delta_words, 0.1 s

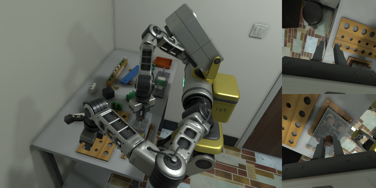R 44 706 669, 0 100 0, 86 0 51, 21. L -158 663 477, -20 98 5, 22 -1 98, 27. Base. Camera 833, 4 64 77, 100 -6 0

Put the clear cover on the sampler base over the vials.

R right 1 down 15 close 20 L right 0 B500500500
